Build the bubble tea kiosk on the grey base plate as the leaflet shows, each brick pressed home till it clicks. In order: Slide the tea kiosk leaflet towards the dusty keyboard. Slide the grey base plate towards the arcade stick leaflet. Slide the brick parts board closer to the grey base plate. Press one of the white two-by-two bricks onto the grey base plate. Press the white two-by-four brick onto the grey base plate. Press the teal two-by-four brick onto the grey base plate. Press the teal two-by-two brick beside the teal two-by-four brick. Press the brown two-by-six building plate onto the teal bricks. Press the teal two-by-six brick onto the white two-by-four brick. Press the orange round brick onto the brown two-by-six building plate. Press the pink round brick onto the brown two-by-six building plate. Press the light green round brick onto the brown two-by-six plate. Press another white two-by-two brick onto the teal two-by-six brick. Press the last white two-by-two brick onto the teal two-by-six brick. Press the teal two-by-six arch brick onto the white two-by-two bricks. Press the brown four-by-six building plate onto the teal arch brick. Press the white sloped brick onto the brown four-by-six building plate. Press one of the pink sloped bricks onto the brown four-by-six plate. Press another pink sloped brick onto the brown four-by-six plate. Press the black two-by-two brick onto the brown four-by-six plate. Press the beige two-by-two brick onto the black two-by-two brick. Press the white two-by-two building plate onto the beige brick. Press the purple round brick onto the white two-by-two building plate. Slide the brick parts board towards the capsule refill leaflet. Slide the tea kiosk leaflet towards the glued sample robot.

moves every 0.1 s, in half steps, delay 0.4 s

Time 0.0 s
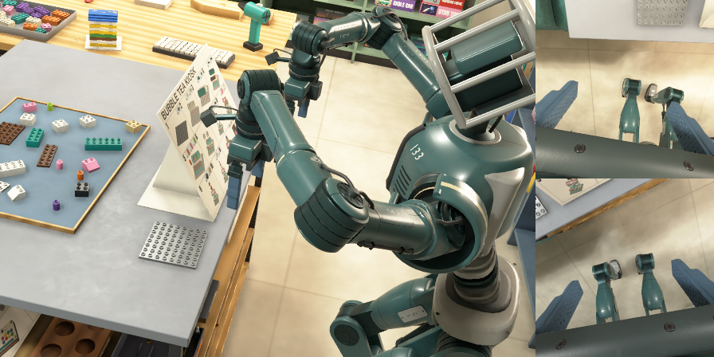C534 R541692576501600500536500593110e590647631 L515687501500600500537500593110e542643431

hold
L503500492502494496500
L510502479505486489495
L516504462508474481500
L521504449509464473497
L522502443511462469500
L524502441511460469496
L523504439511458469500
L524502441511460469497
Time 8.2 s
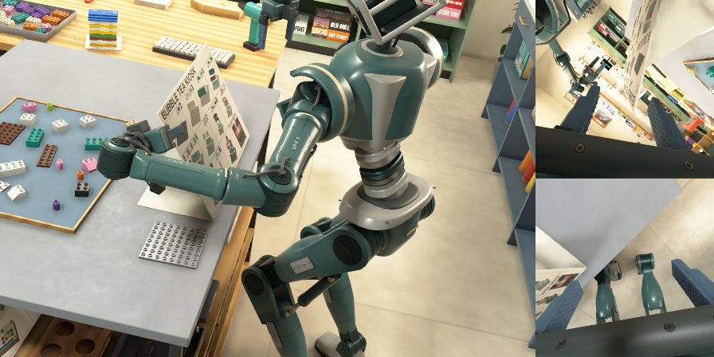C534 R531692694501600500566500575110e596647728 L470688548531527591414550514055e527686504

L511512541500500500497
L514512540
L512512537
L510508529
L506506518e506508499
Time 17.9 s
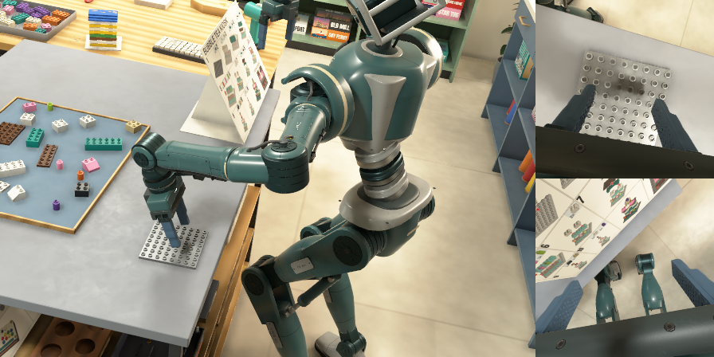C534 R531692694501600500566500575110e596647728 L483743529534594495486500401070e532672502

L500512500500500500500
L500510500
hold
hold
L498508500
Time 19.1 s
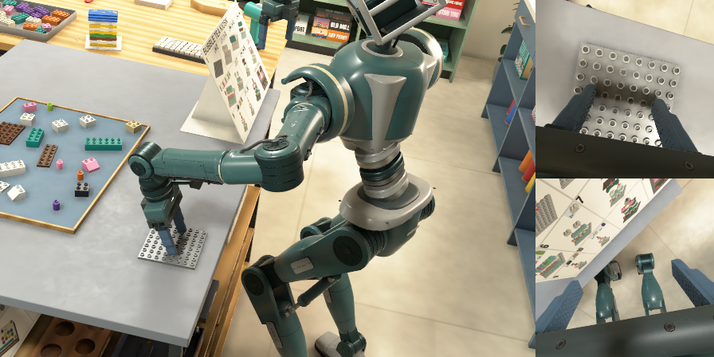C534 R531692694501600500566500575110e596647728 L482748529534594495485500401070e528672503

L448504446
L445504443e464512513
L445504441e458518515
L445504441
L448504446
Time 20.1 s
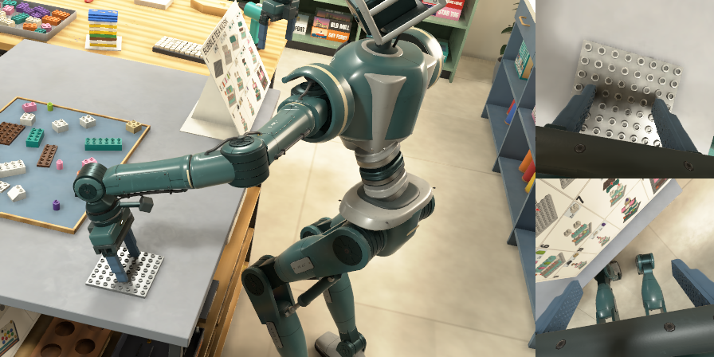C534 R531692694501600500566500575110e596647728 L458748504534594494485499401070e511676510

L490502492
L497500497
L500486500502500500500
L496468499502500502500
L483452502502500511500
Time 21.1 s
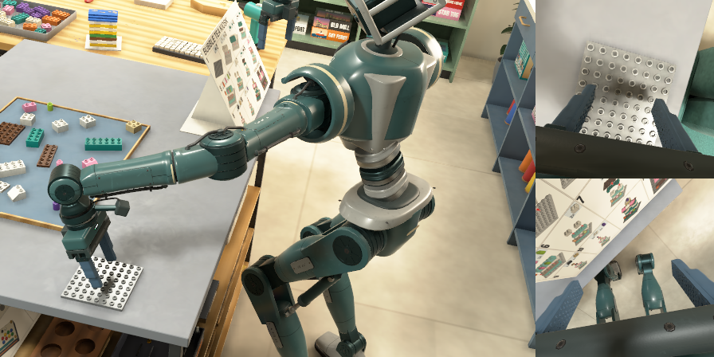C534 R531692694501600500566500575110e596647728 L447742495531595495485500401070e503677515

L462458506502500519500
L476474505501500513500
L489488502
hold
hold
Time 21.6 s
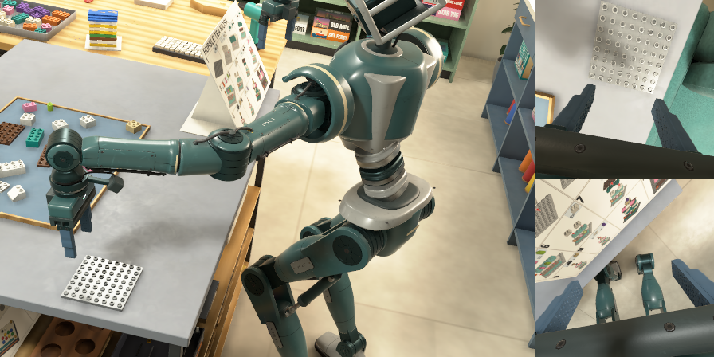C534 R531692694501600500566500575110e596647728 L434725497506600499485500401070e504676515

L499492524500514500487e503506497
L499484553500530500465e508508493
L501482580500546500500
L501486598500558500465
L501498607500562500500
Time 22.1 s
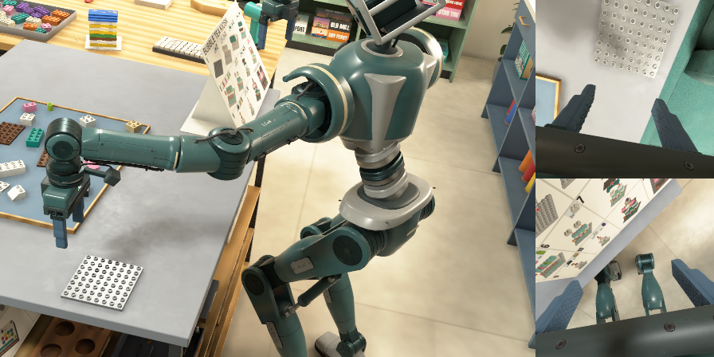C534 R531692694501600500566500575110e596647728 L431721497500600500485500401070e503676515

L501512611502564500480
L499528606502562498500
L500538604500562498500
L500542604500560500500
L500544602502560500500
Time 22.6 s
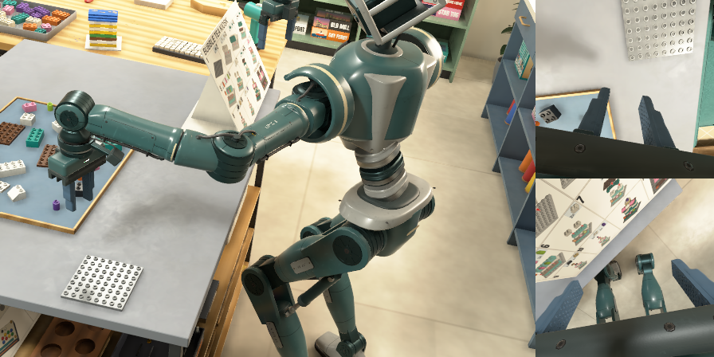C534 R531692694501600500566500575110e596647728 L431718520500600499443499418033e505677514

L501544600502558500500
L500544602500558500500
L501544600500558500500
L501540590502552500500
L500530566502538500500
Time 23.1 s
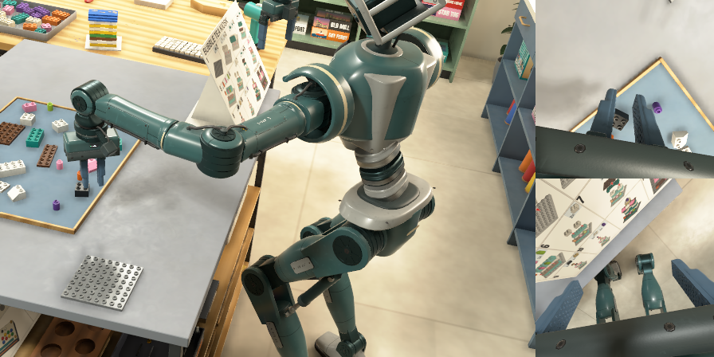C534 R531692694501600500566500575110e596647728 L431728549500600500406500465022e499677518

L499518543500524500500
L500508518500512500500
L501502504
hold
hold
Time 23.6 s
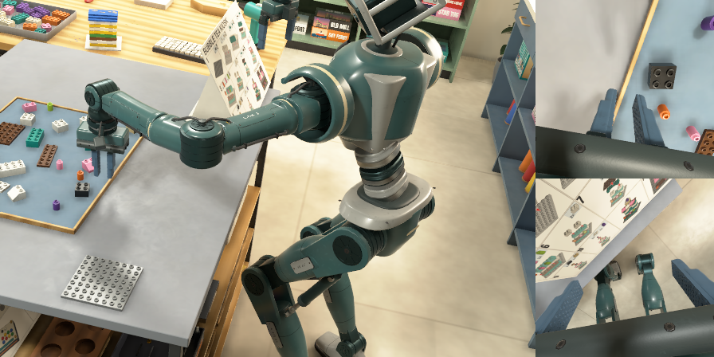C534 R531692694501600500566500575110e596647728 L432739575500600500401500514022e490679527

hold
hold
hold
L498500498
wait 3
L502516498
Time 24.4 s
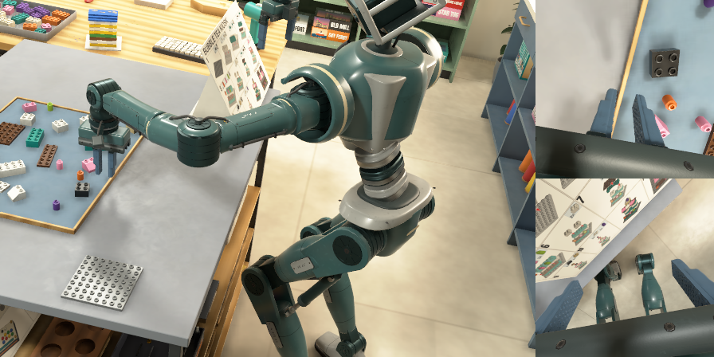C534 R531692694501600500566500575110e596647728 L432740577500600500402500519022e489679528

L505534497500502500500
L502536498
L502528500
L500520500
L500514500
L500508500
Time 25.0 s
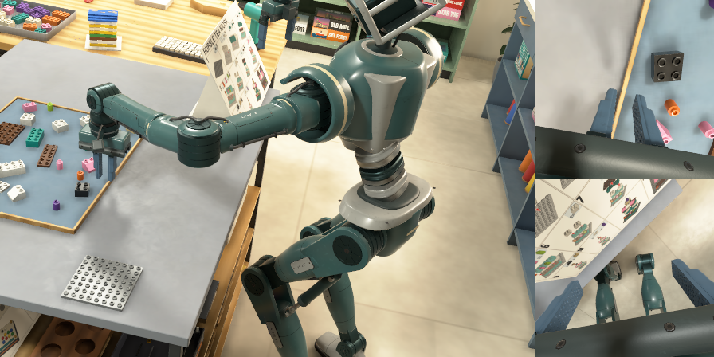C534 R531692694501600500566500575110e596647728 L432744576500600500402500520022e489680528

hold
L500500500500500500478
hold
hold
hold
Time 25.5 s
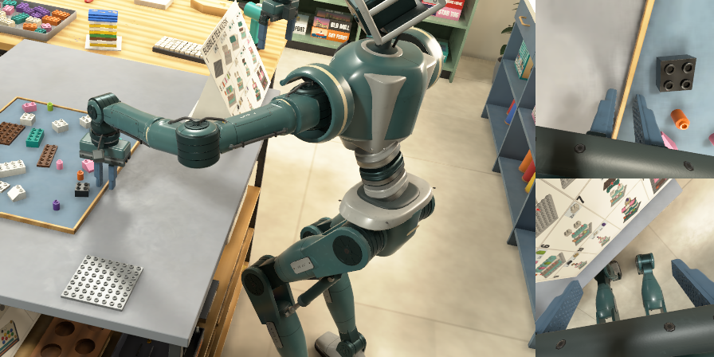C534 R531692694501600500566500575110e596647728 L433749576500600500402500520022e489680528

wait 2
L500492500
L502484500
L513480497
L528484492
L546490487
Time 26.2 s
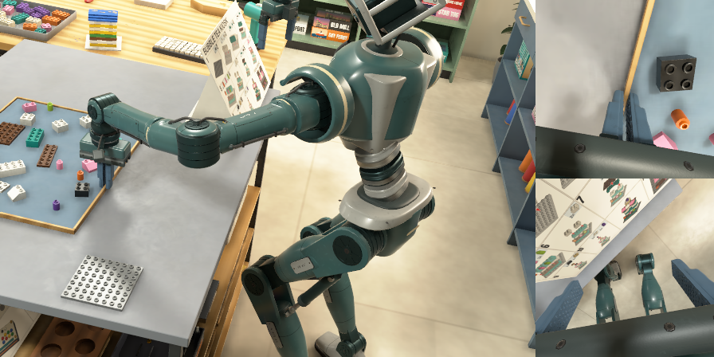C534 R531692694501600500566500575110e596647728 L433749576500600500402500520006e489680528

L556492486
L563490481
L568492480e543490460
L570496480e545494461
L569496482e546494465
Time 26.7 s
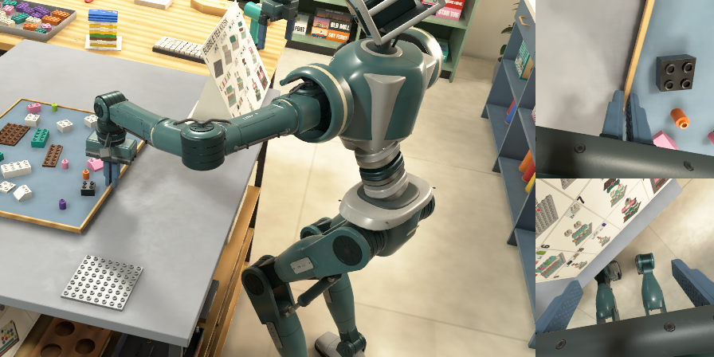C534 R531692694501600500566500575110e596647728 L438746575500600500402500519006e492679524

L569496482
L568496480
L568496480
L567496482
L567496482
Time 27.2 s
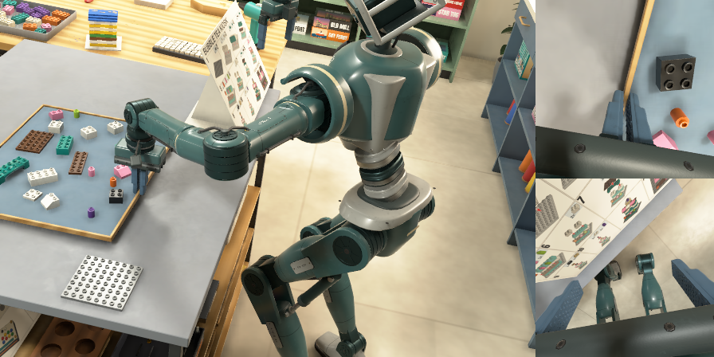C534 R531692694501600500566500575110e596647728 L456746570500600500402500519006e505676514

L567496482e556490479
L563496483e558494480
L554498485
L541502489
L528504492
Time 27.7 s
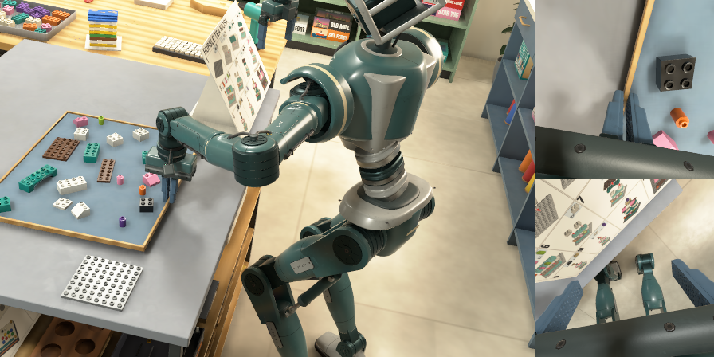C534 R531692694501600500566500575110e596647728 L475746564500600500402500519006e519672506

L517508496
L507508497
L502504498498502498500
L500504500498502500516
hold
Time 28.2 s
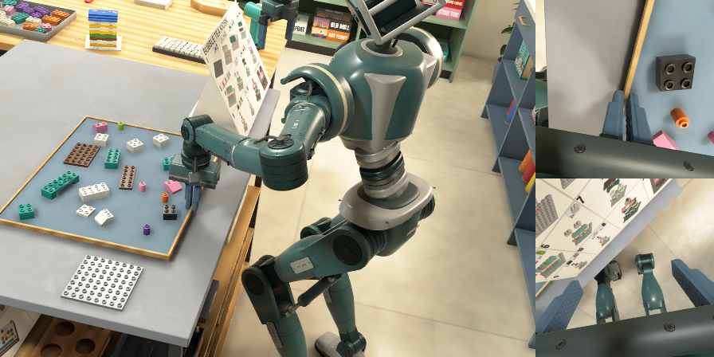C534 R531692694501600500566500575110e596647728 L488747561500600500402500519006e531670503

L500500500500500500500
hold
L500496500
L500480500
L500462500
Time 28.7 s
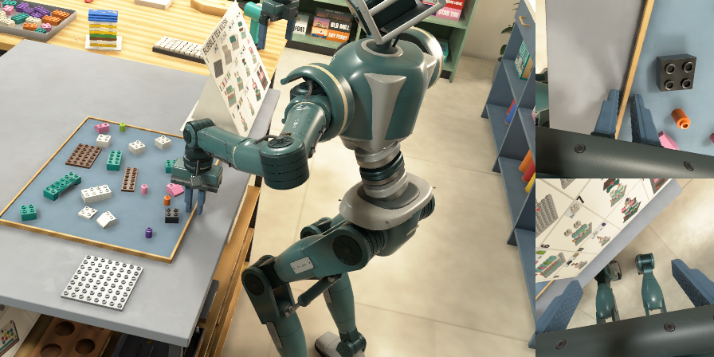C534 R531692694501600500566500575110e596647728 L489749560500600500402500520021e531670503

L495450503500500500503e513506495
L488446508500500500511
L468448518
L447454527500500500512
L437460533
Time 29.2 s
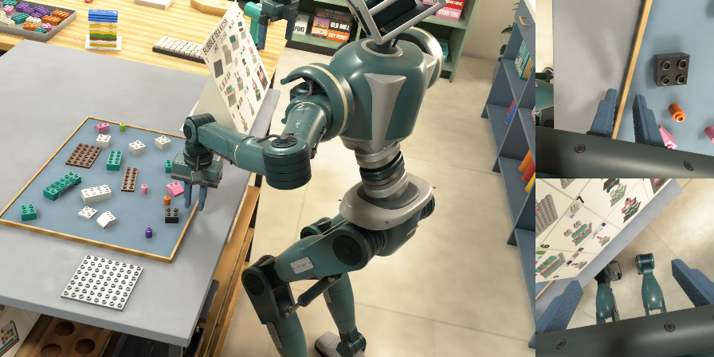C534 R531692694501600500566500575110e596647728 L489744560500600500402500520022e533669502

L433462535500500498514
L431464536
L430464538500500500512
L433464537
L437466533500500502505
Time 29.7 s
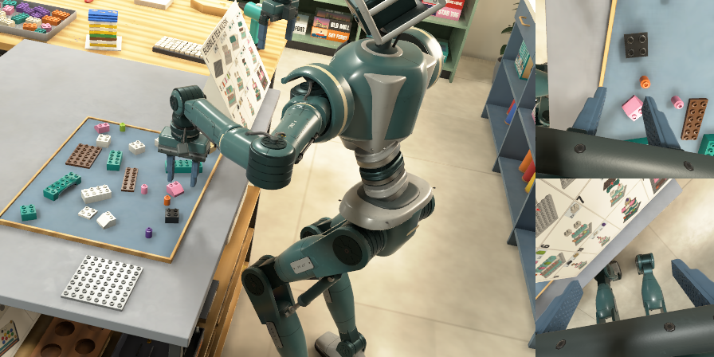C534 R531692694501600500566500575110e596647728 L478730566500600500402500520045e522672505

L454476525
L472486514
L487494505
L496498501
hold
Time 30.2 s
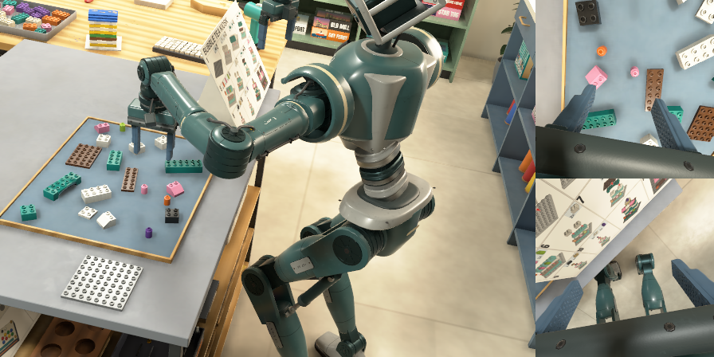C534 R531692694501600500566500575110e596647728 L459720576500600500402500520069e503675515

hold
L483490521500498500491
L465484546500496500480
L448496571500494500500
L436512586500492500488
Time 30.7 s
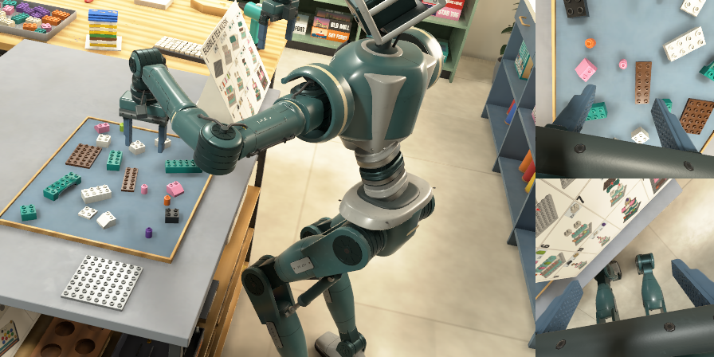C534 R531692694501600500566500575110e596647728 L456719578500600500402500520069e499675518

L434530588500492500500e437512584
L434546588500492500500e444508586
L437554584500492502500e455514586
L439556581500492502500
L442558579500492502500
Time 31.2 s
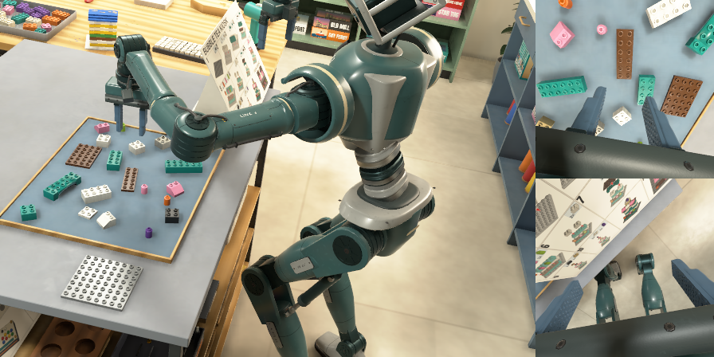C534 R531692694501600500566500575110e596647728 L443719595500600500401500514046e486679531

L445556572502494502500
L460544553502496502500
L475526531500496502500
L487510514
hold
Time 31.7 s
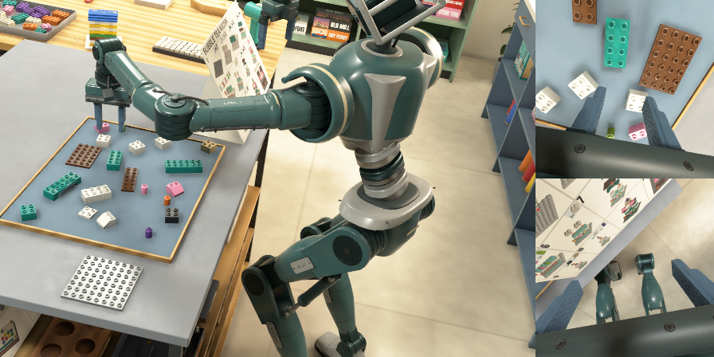C534 R531692694501600500566500575110e596647728 L426733618501600500400501507046e474683557

L500500500
hold
hold
hold
L498516500
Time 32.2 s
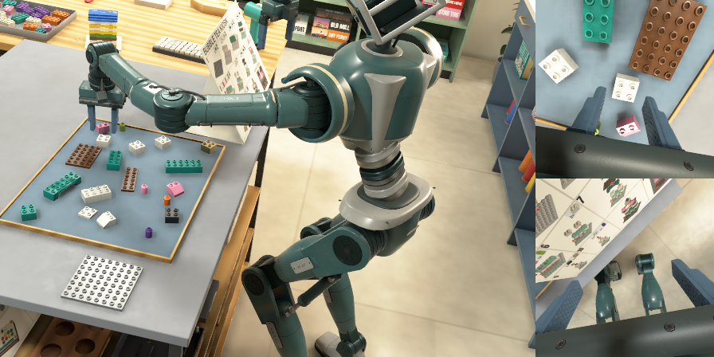C534 R531692694501600500566500575110e596647728 L422738624500600500400500505046e472685568

L498530500
L498536500
L500532500
L500522500
L500514500
hold
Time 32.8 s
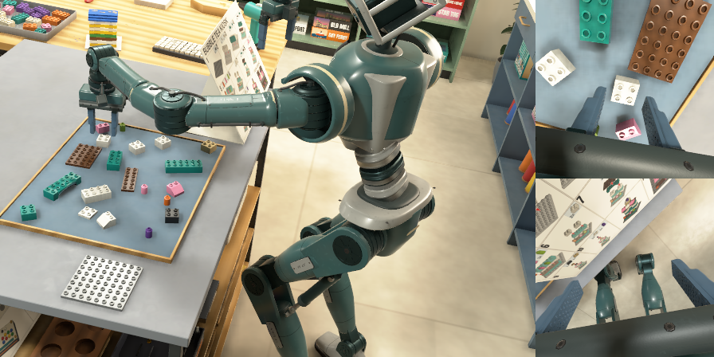C534 R531692694501600500566500575110e596647728 L421742624500600500400500505046e472687568

L500502500
L500500500500500500473
hold
hold
hold
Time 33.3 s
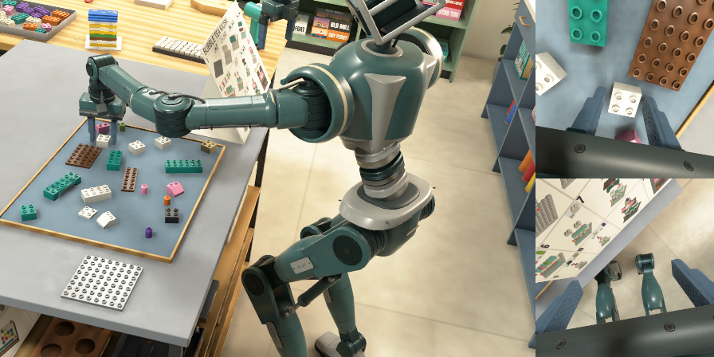C534 R531692694501600500566500575110e596647728 L421747624500600500400500505046e472689568

hold
hold
hold
hold
L500476498
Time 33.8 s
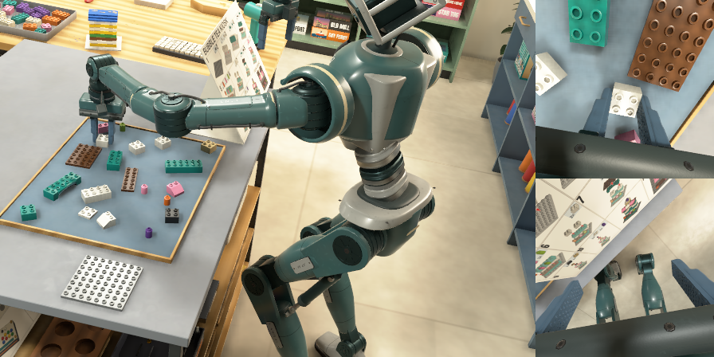C534 R531692694501600500566500575110e596647728 L421747624500600500400500505030e472689568

L502452490
L505450456500502500500
L510462418500504500500
L512474396
L514484386500504498500
L515490383
L515492383500502500500
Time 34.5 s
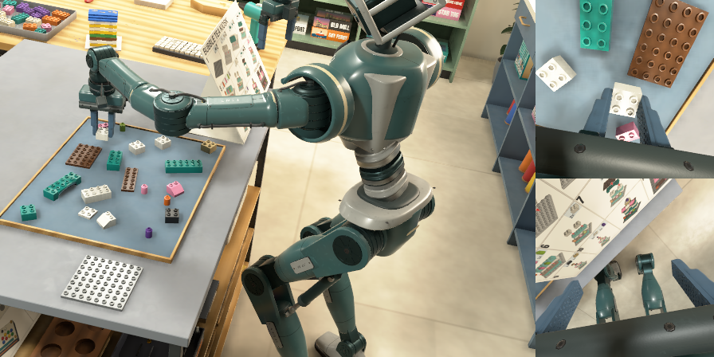C534 R531692694501600500566500575110e596647728 L422739619500600500400500505030e472686564

L516496381500504500500
L516500381
L516504381500504498500
L516506381
L515508383498504500500
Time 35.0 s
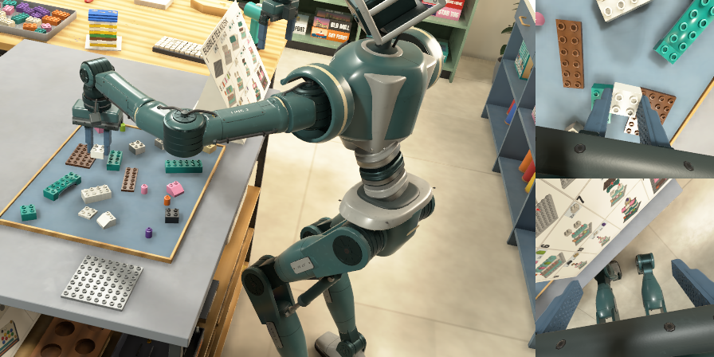C534 R531692694501600500566500575110e596647728 L425735588499600500400499508030e482682538

L515508383
L516510381500502500500
L515510383500504500500e542488468
L515510385500504500500
L515510385500504500500
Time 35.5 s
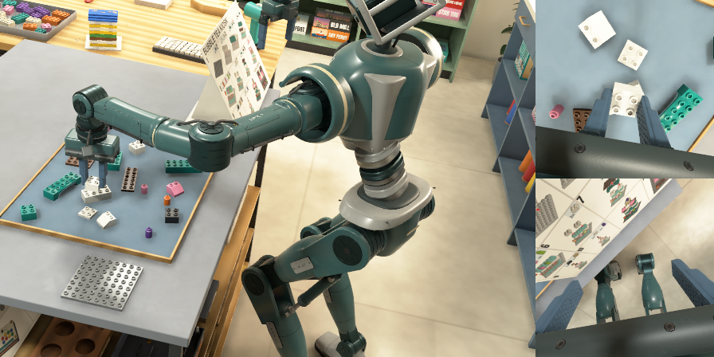C534 R531692694501600500566500575110e596647728 L430736555500600500401500512030e496677520

L516510381
L515510383500502500500
L515510383500504500500
L516512389
L512518417498502502500
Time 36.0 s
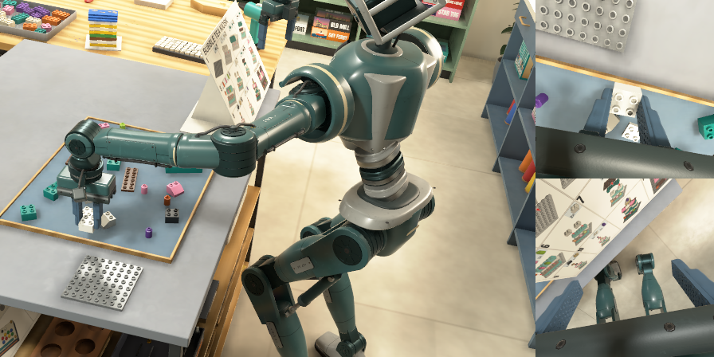C534 R531692694501600500566500575110e596647728 L434738522500600500401500516030e507673512

L505524448
L502516474500502500500
hold
hold
L500500502
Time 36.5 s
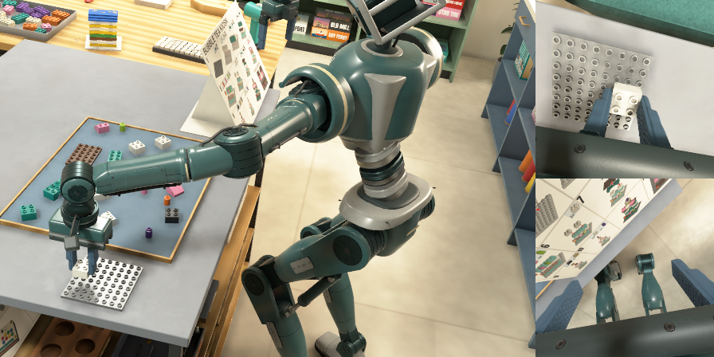C534 R531692694501600500566500575110e596647728 L438742492500600500402500518030e509672511

hold
hold
hold
L500500502
hold
hold
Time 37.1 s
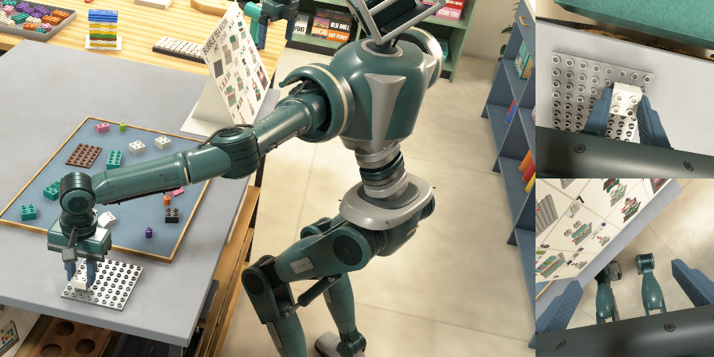C534 R531692694501600500566500575110e596647728 L438744489500600500402500519030e508673512

hold
L502504500
L502506498498498500500
L500508498
L500510500
L500510500
L500508500
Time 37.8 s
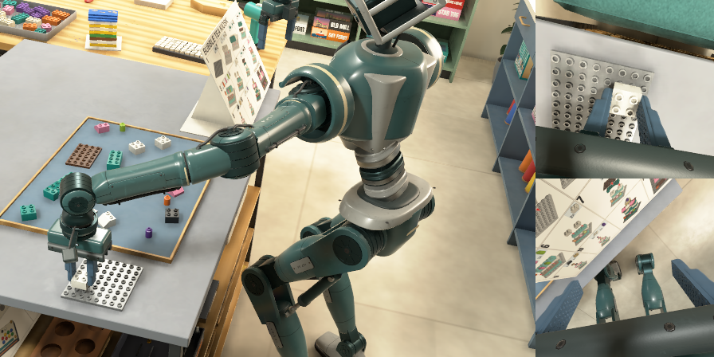C534 R531692694501600500566500575110e596647728 L438745489500600500402500519030e508673512

L500510500
L500516500
L500522500
L500526500
L500528500
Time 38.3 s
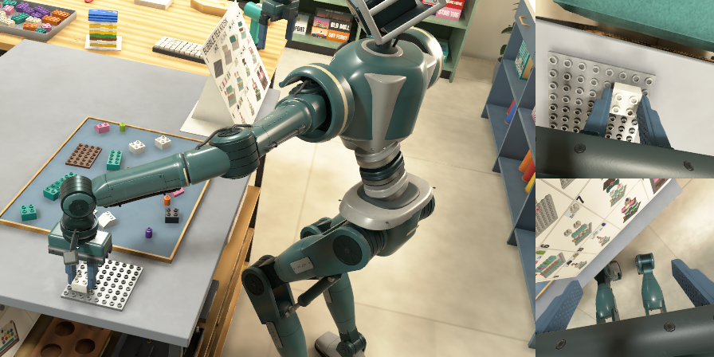C534 R531692694501600500566500575110e596647728 L438747489500600499402500518030e507674512

hold
hold
L500514500e500508498
L500504500e505506497
L500502498
hold
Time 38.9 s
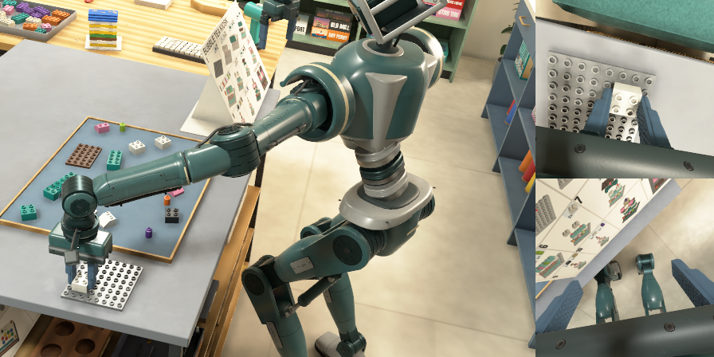C534 R532692694500600499566500575110e596647728 L438747489499600499402500518030e507674513

L500502498
L500504498
L500508500
L500512500
L500518500
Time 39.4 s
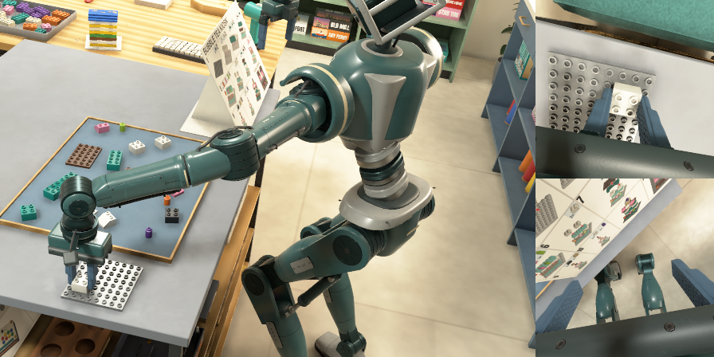C534 R531692694501600500566500575110e596647728 L438747489500600499402500518030e507675512

L500522500
hold
hold
hold
L500510500
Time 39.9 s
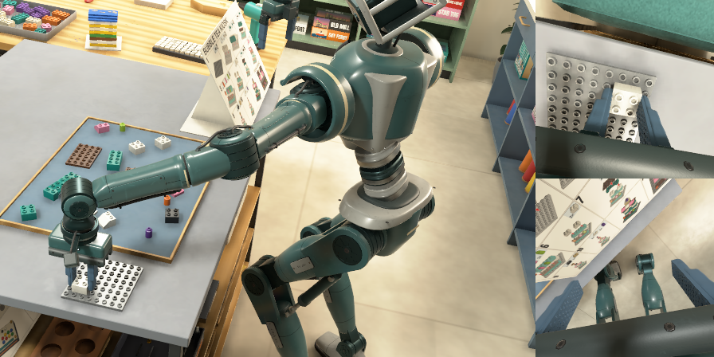C534 R531692694501600500566500575110e596647728 L438748488500600499402500518030e507675512

L500502500500502498510
L500500500500502498508
L500498500500500500500
hold
L500496500
L499476504
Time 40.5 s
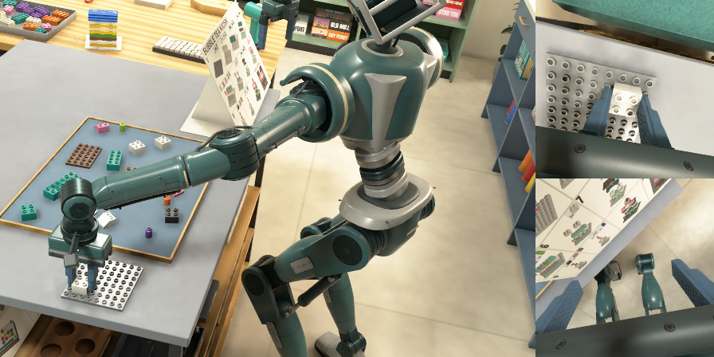C534 R531692694501600500566500575110e596647728 L438748488500600500402500518036e507675512

L499456514500504500500
L495458552500518500503
L488470592500530500504
L486480612500536500500
L485486615500538500500e493506503
